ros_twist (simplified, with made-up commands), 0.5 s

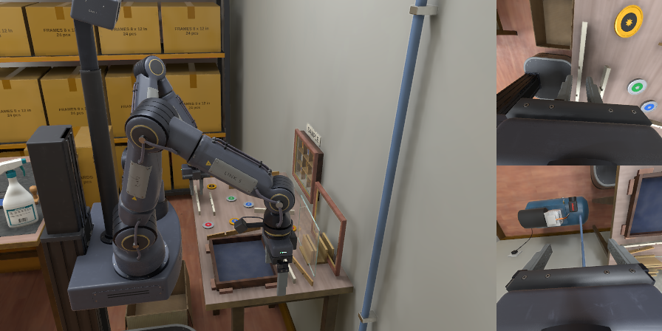R 399 -378 202, 0 0 -100, 0 100 0, 110. L 254 357 41, 0 0 -100, 100 1 0, 26. Base. Camera 179 -1153 876, 17 89 -43, 98 -18 1

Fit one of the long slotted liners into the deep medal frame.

right_twist: {linear: {x: 0.000, y: 0.000, z: 0.000}, angular: {x: 0.00, y: 0.00, z: 0.00}}
right_gripper: {position: 0.110}
left_twist: {linear: {x: -0.002, y: 0.000, z: -0.048}, angular: {x: 0.00, y: 0.00, z: 0.00}}
left_gripper: {position: 0.026}
cmd_vel: {linear: {x: 0.000, y: 0.000}, angular: {z: 0.000}}
